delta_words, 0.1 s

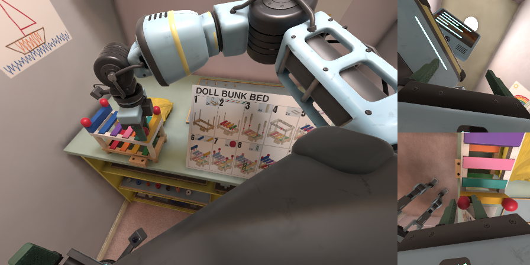R -167 369 314, 0 100 0, -7 0 100, 36. L -144 241 -11, 17 -98 10, -93 -13 35, 110. Base. Head -30 50. Camera 547, 0 76 64, 100 0 0

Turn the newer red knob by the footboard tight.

R down 1 away 1 ccw 28 L right 0 B500500500
